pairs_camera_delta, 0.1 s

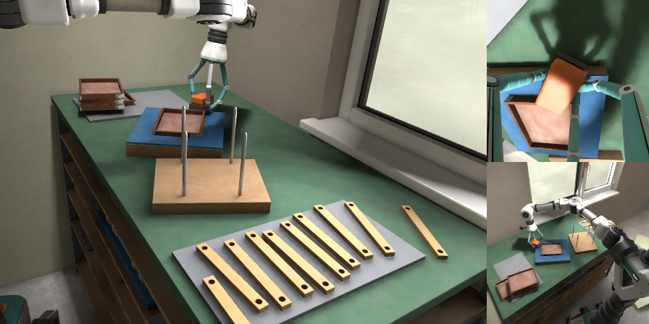R -123 -173 1308, -20 94 28, 84 32 -44, 37, tips 0 -41 198, 6 16 194, -2 16 193. Base. Camera 1290, 8 -89 -44

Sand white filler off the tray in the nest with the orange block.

position x=-20 y=-9 z=+13 rotation rx=+1.2 ry=-0.9 rz=-1.4 grip=-15 thumb thumb_x=+1 thumb_y=+35 thumb_z=-9 index index_x=-12 index_y=-18 index_z=-7 middle middle_x=+6 middle_y=-19 middle_z=-5 | base forward=+0 left=+0 turn_left=+0.0
